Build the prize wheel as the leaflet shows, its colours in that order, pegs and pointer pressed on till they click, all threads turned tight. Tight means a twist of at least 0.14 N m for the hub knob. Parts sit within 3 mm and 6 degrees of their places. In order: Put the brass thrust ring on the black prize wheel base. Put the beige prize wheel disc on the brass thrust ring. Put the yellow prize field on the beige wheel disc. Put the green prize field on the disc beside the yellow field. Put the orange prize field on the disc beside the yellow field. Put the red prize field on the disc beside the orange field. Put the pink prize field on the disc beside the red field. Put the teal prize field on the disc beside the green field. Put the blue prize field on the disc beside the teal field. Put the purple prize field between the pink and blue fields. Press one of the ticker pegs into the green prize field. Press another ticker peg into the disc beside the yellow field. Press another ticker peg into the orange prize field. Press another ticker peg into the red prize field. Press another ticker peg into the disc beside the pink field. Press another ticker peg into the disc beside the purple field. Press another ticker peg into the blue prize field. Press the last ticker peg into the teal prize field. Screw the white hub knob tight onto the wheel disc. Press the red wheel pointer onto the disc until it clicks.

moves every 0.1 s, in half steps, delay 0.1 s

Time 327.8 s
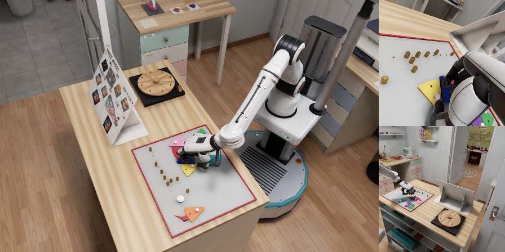C549 R520809458497600502408496540020t524537655i524596656m509561605r486558594l470556585e610692517

hold
hold
R499498504
hold
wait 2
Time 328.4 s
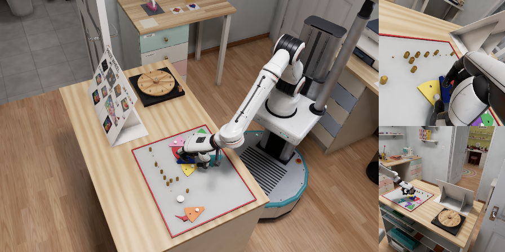C549 R520809458497600502408497540020t524538655i524596656m509561605r486558594l470556585e610692518

R500506502t501505500i501495500
R499512504
R499516504i501495500
R500516502t500502500i500495500
R500516500i500495500
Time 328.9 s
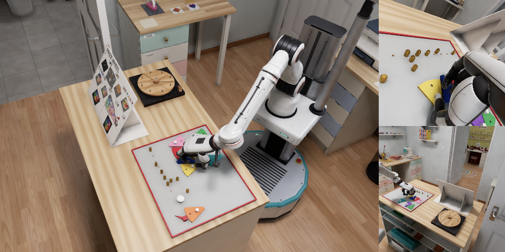C549 R520811459497600502408497540013t525542655i525591656m509561605r486558594l470556585e609693517

R502514502t500502500i500495500
R502510502t500503500i501495500
R502508502t500504500i501495500
Rt500504500i501495500
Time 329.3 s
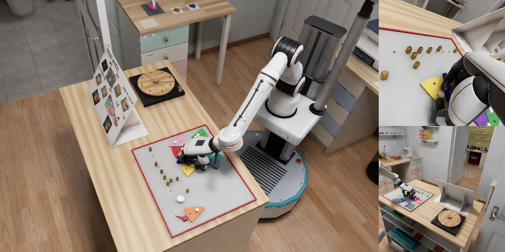C549 R520815459497600502408497540008t525544655i525586657m509561605r486558594l470556585e608694516

R500504502t500504500i500495500
Rt500504500i500495500
R502504502t500499500i500495500
Rt500501499i500499499
Rt501505497i501496497m500500497r500500497l500500497
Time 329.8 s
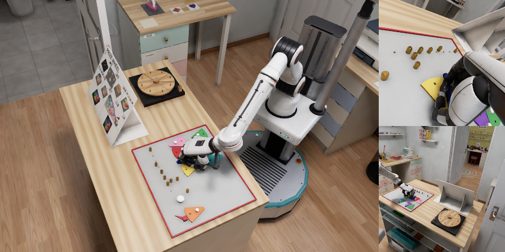C549 R520815458497600501408497540002t524548655i526580657m509561605r486558594l470556585e608694516

Rt501510496i501492496m500499495r500500496l501500496
Rt502511496i502491496r500500496l501501496
Rm500500495r500500496l501501496
R502498502i502491496m500500495r500500496l501501496
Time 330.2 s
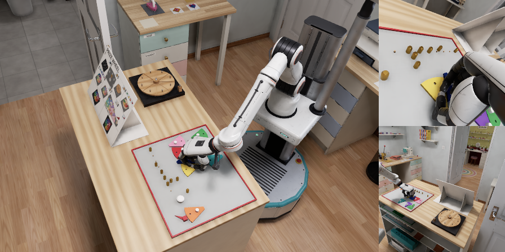C549 R520815458497600501408497540000t524549653i526579655m509561601r486557590l470556581e608694516

R502492502t501510497i501490496r499500496
R500480502t501510496m500500496r499501496l500501497
R500468502m500500496r499501496l500501497
R499458506
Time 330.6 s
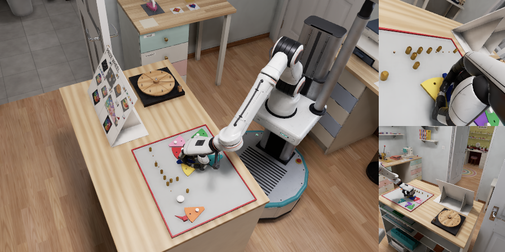C549 R520813458497600502408497540000t524549654i526579656m509561596r486558585l470557577e608693516

R495452515m500501496r500501496l500501497
R483444538
R471448564
R461460583m500502498r500502499l500501499
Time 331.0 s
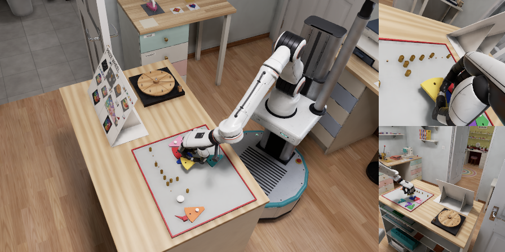C549 R518803462497600502408496540000t524549654i526579656m509562591r486559581l469559573e611690522

R457476594
R457490596
R455496598
R457498598
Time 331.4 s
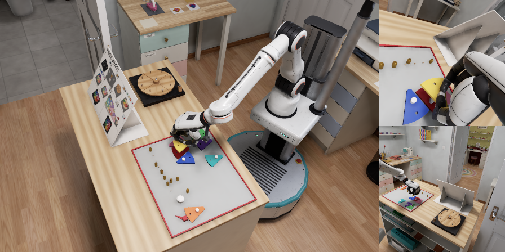C549 R509797482498600501408497540001t524549654i526579656m509564589r486560580l469560572e612686532

R457498598
R457498598
R455496598
R457498596
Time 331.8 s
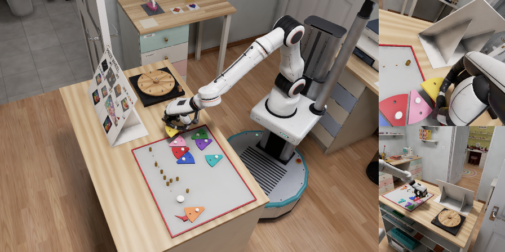C549 R499797503498600501408498540001t524549654i526579656m509564589r486560580l469560572e611684539

R457498598
R457498598
R457498598502500502500
R457500596
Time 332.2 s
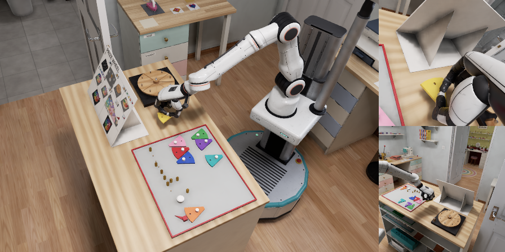C549 R487797527498600501408498539001t524549654i526579656m509564589r486560580l469560572e607685546

R455498598
R457498596
R457498596
R457496594
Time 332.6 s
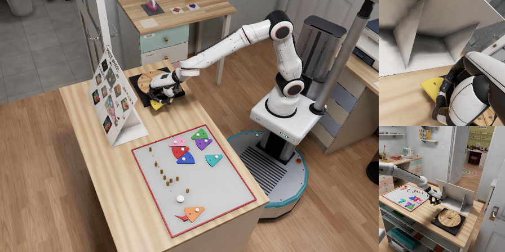C549 R478798546498600501408498539001t524549654i526579656m509564589r486560580l469560572e603686550

R457498594
R455498596
R455498596
R458496592
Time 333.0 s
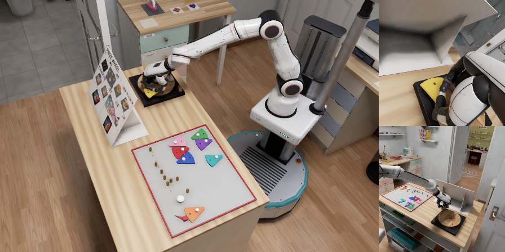C549 R468798566498600501408498539001t524549654i526579656m509564589r486560580l469560572e595690556

R463500583
R476508559
R486516536
R496510513
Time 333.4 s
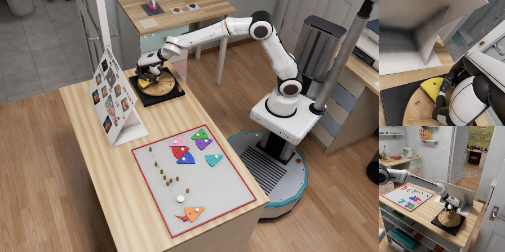C549 R460799585498600501408498539001t524549654i526579656m509564589r486560580l469560572e587695563

R500502502502500502500
hold
R502498498
hold
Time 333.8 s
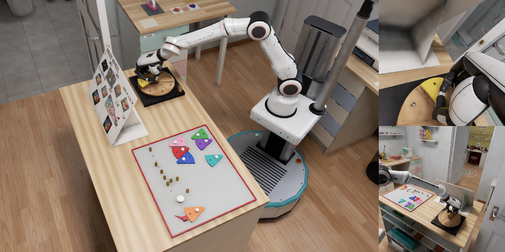C549 R459800586498600501408497539001t524549654i526579656m509564589r486560580l469560572e587696563

hold
R502498498
R505498497
hold
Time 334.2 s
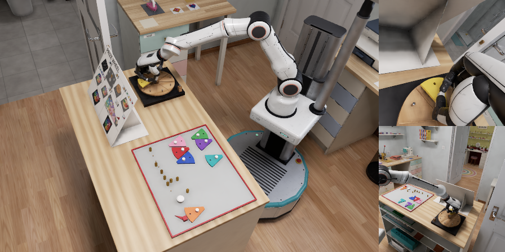C549 R459800586498600501408497539001t524549654i526579656m509564589r486560580l469560572e587695563

hold
hold
R500502500
R500504500
R502506500
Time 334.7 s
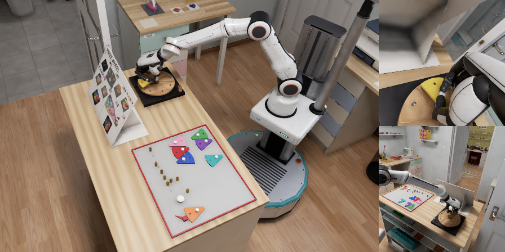C549 R459801586498600501408497539001t524549654i526579656m509564589r486560580l469560572e587696563

R502504500
R502504502
R500502502
R500504500
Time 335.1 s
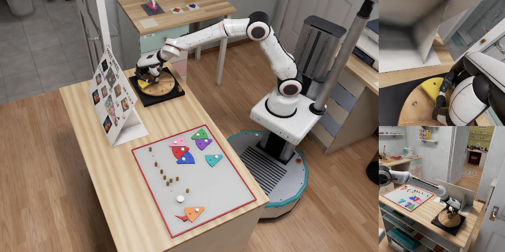C549 R459802586498600501408497539001t524549654i526579656m509564589r486560580l469560572e586696563

R502504498
hold
hold
hold
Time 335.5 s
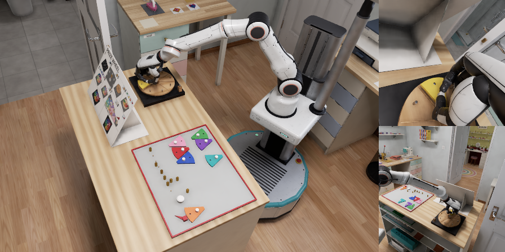C549 R459803586497600501408497539001t524549654i526579656m509564589r486560580l469560572e586696563

R502504500500490500500t501510496i502490494r499501499
R500510500500486500500
R503508496500504500500
R505502493500520502500
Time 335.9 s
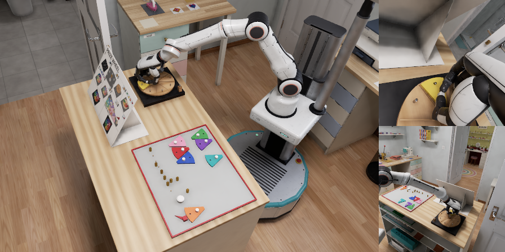C549 R459805586498600501407498536001t524549654i526579656m509564589r485561579l469560572e585697564

R505500497500504502500
R499500504500482500500
R499502506500488500500
R502500500500506500500
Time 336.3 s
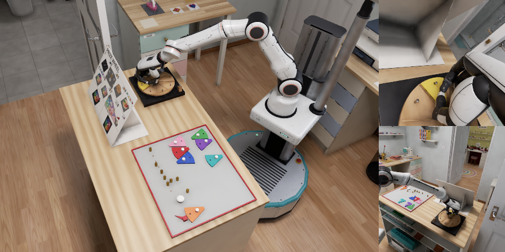C549 R459806586497600501406497534001t524549654i526579656m509564589r485561579l469560572e585697564

R505498497500510500500
hold
hold
Rt501508497i502492496
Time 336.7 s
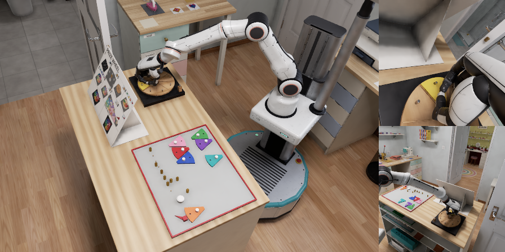C549 R459806586497600501408497538001t524549654i526579656m509564589r485561579l469560572e585697564

R502494498t500503499i500497499
Rt500499500i500501500
Rt500499500
Rt500498500i500502500
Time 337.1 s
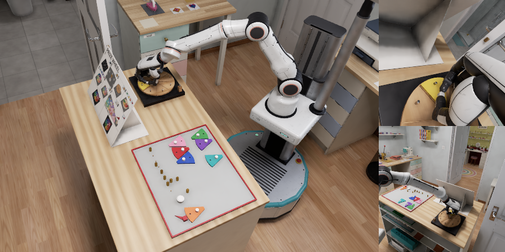C549 R459805586498600501408497538003t524548654i526580657m509564589r485561579l469560572e585697563

R502494500t500498499i500502499
R505478497500502500500t500494500i499507500m500499503r500499502l500499502
R512466488500508500500t500490500i498513500m500499508l500500504
R531474463500518500500t500491501i498512500m500497511r500497509l501498505
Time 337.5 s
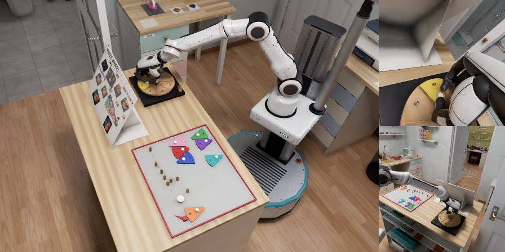C549 R460802585497600501408497539009t524544654i525585656m509563590r485560580l468559573e586696563

R549490441500526500500t500496500i499508500m500498510r500498506l502497508
R561498427500530500500m500500508l501498505
R566498422500534498500t500501500m500501505r501498505l500500504
R569500417500536498500l500500502
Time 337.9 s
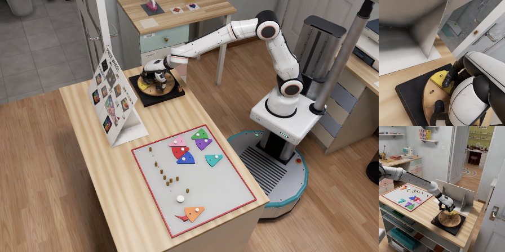C549 R470800572497600501418497557020t524537654i524595656m509561603r486558587l469557581e594691557

R572500415501536496500m500500502r500499504l501500502
R574500415501534496500r500500502
R572502415501534496500r500501502l501499502
R572502415501536496500r500501502
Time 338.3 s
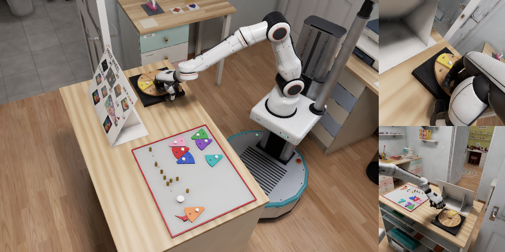C549 R486800554496600502437496577019t524538655i524595656m509562605r486556592l470557583e601687549

R572502415499536496500
R571502417499534496500
R571502417499534496500
R571500417499534496500
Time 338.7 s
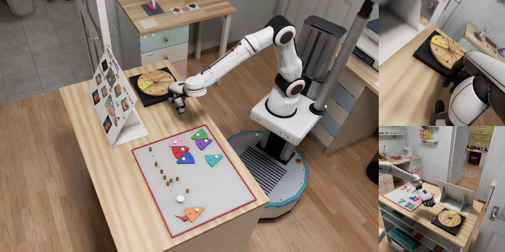C549 R501800536497600503460495592019t524538655i524595656m509562605r486557594l470556584e604687541

R571500417499534494500
R572502415497536493500
R571504417497536495500
R568510423499536496500
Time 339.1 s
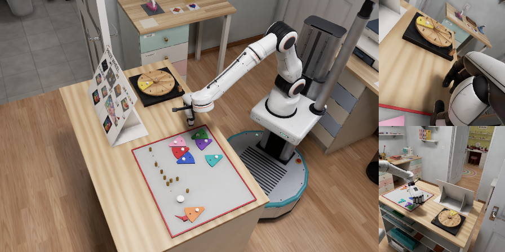C549 R516800518498600504486496599019t524538655i524595656m509562605r486557594l470556584e604688534

R561522429499534496500
R545534449497530495500
R525542474496524497500
R510534492498514498500
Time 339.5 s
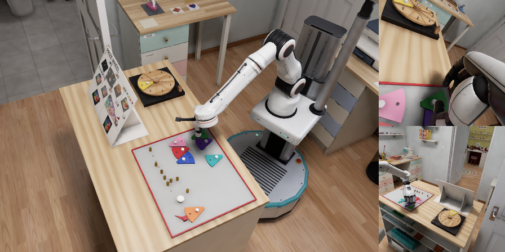C549 R527805505499600504511496599019t524538655i524595656m509562605r486557594l470556584e601692525

R504514499
hold
hold
hold
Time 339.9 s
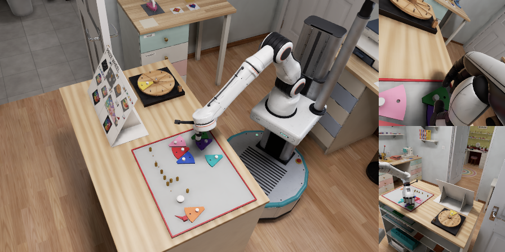C549 R528808504500600504514496599019t524538655i524595656m509562605r486557594l470556584e599695523

hold
R500500502
hold
hold
R502506502t500501500i500499500
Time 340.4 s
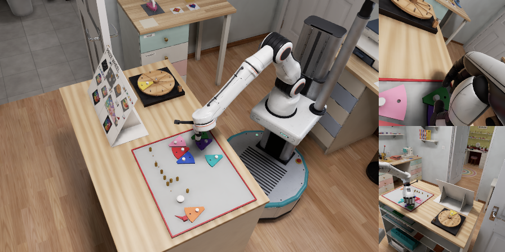C549 R528809504501600504514496599019t524538655i524595656m509562605r486557594l470556584e599695524

R502514502t500505500i500495500
R502518502
R502516500i501495500
R502514500i501495500
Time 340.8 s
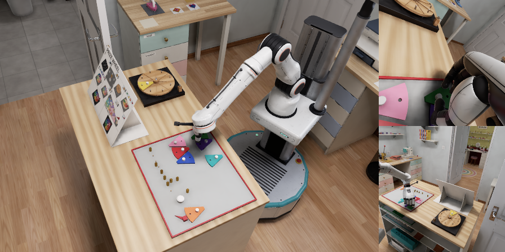C549 R528812505501600504514496599013t524542655i524591656m509562605r486557594l470556584e598695523

R502512502t500501500i500495500
R502510502t500502500i500495500
R502508502498502500500t500503500i500495500
Rt500504500i500495500
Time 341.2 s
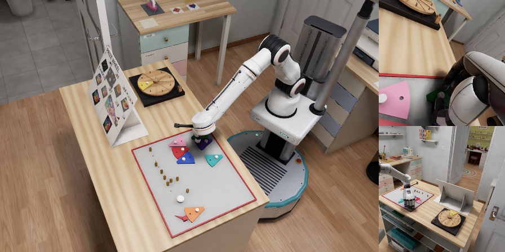C549 R528814504500600503514497599008t524544654i525586656m509562605r486557594l470556584e597696522

R502506502500500500500
Rt500504500i500496501
Rt500499500i500496501
Ri500496501
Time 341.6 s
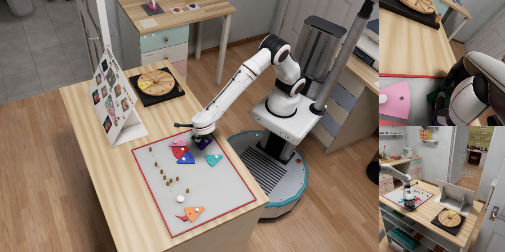C549 R528815504500600503515497599003t524547654i526581656m509562605r486557594l470556584e597696522

Ri500496501
Rt501503500i500499500
Rt501508498i500497498m500500497r500500497l500500498
Rt502512496i502494496m500499495r500500496l501500496
Rt502512496i502492496r500500496
Ri502491496m500500495r500500496l501501496
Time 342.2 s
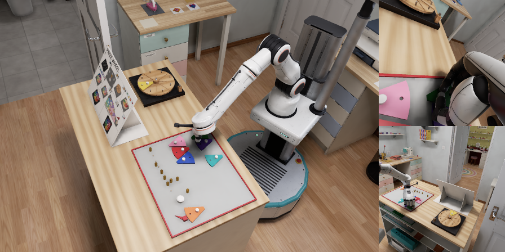C549 R528815504500600503515497599001t524548653i527578655m509561602r486557591l470556582e597696522

Rm500500495r500500496l501501496
Rr500500496
Rm500500496r499501496l500501497
Rm500500496r499501496l500501497
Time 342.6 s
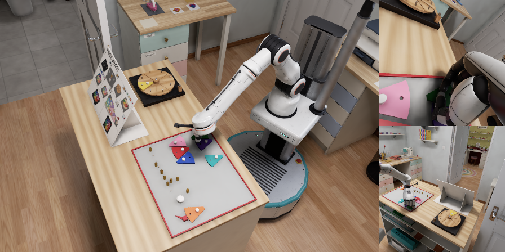C549 R528815504500600503515497599000t524548654i527578655m509561597r487557586l471557578e597696522

hold
R500500502m500501496r500501497l500501497
R500492502
R502482502
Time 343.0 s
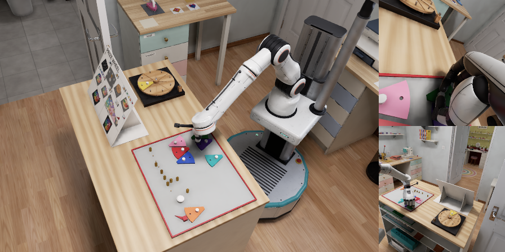C549 R528815504500600503515497599000t525548654i527578656m509562591r486558582l469558574e597696522

R502470502500498500500m500502498r499502498l500501499
R502464502500486500500
R499462504500474500500
R494460511500468500500t501510496r500502499
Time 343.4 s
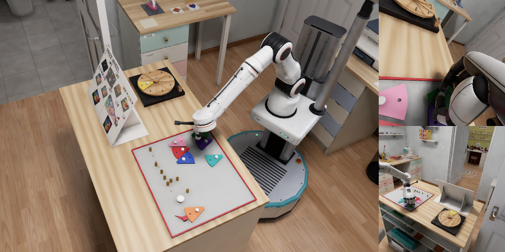C549 R528809505500600503510497599001t525549654i527578656m509564589r486559580l469559573e599694524

R486456522500466500500
R473458536500464500500
R465464549500462502500
R462474556502462502500
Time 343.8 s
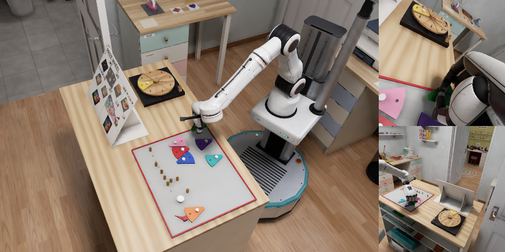C549 R524801509500600503484497599001t524549654i527578656m509564589r486561579l469560572e607688530

R460482556502464502500
R458490558502464502500
R457494560500464502500
R457496560500462502500
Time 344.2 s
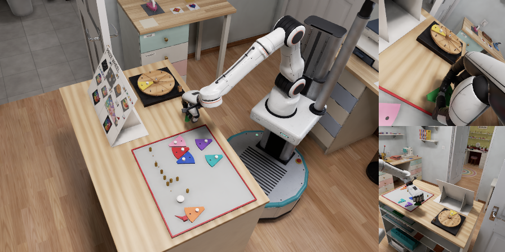C549 R515797521500600503456497590001t524549654i527578656m509564589r486561579l469560572e612684539

R457496560501462504500
R457498560501464504500
R457498560499464504500
R457498560499464504500
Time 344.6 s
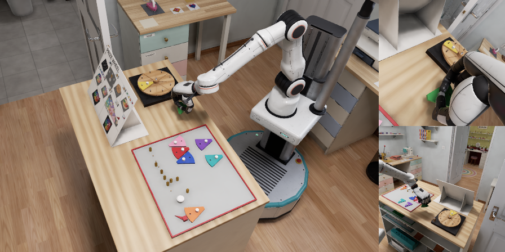C549 R505796534499600502432498573001t524549654i527578656m509564589r486561579l469560572e615682546

R457496560499464504500
R457498560499464504500
R458498558499464504500
R460498556500466502500
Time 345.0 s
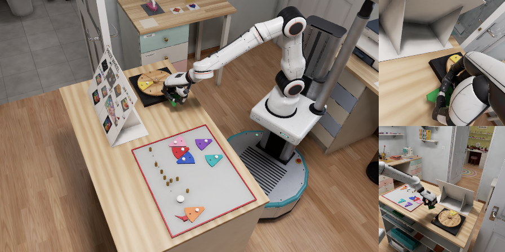C549 R494797548499600501412498547001t524549654i527578656m509564589r486561579l469560572e615682552

R460498556499466504500
R463496550499470504500
R470496542499476504500
R473498538499478504500
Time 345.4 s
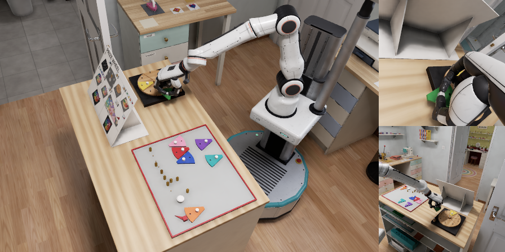C549 R487797558498600500404498527001t524549654i527578656m509564589r486561579l469560572e611683555

R475498536500480502500
R475498536500480502500
R476498534500480502500
R476500534500480502500
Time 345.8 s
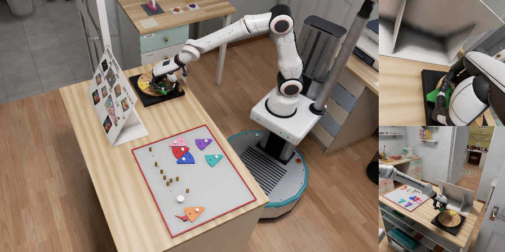C549 R481796566498600500400498510001t524549654i527578656m509564589r486561579l469560572e606684559

R473500536500478502500
R470498542500474502500
R468498543500470502500
R463498550500466502500
